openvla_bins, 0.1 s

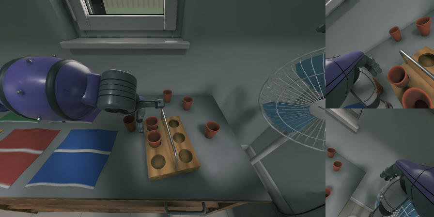R 377 -151 206, 0 74 67, 0 -67 74, 96, tips 15 -12 123, 21 106 124, 4 106 125, -13 107 122. L -84 45 422, 0 74 67, 11 66 -74, 73, tips 15 -3 125, 23 -91 125, 6 -91 125, -10 -40 66. Base. Head 0 42. Camera 1248, 0 -74 -67

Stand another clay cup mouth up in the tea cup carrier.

128 128 128 128 128 128 255 128 128 128 128 128 128 128 128 128 128 128 128 120 124 134 128 131 131 203 128 128 128 128 128 128 128 128 128 128 128 128 128 128 128 128 128
